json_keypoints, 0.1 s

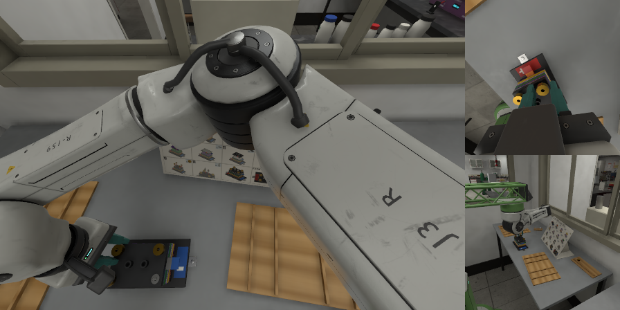R 506 467 102, 0 0 -100, 97 -24 0, 31. Base. Camera 511 197 526, 52 2 -85, 3 -100 0
{"arm": {"points": [506.7, 466.7, 221.7, 481.7, 473.1, 101.7, 531.3, 460.6, 101.6]}, "base": [0.0, 0.0, 0.000]}

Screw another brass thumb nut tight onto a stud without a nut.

{"arm": {"points": [506.8, 466.7, 221.7, 495.8, 469.6, 101.7, 517.4, 464.1, 101.7]}}
